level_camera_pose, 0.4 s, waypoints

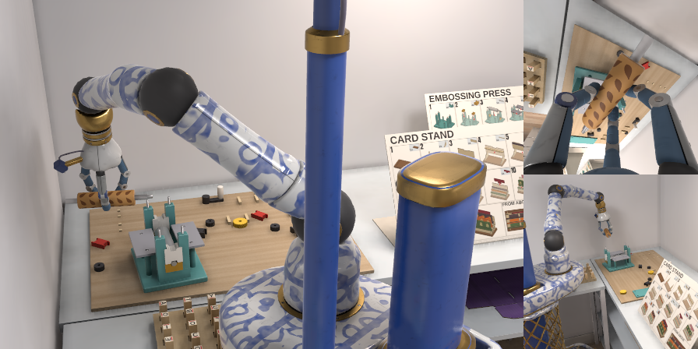R -350 705 1398, -2 99 17, -11 -17 98, 40, tips 0 -26 152, 22 19 149, -22 18 149. Base. Camera 935, 0 43 91, 100 1 0
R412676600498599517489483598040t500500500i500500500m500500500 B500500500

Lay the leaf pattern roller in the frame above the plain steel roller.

R419677602494599512451486586025t500523492i493487497m507485496
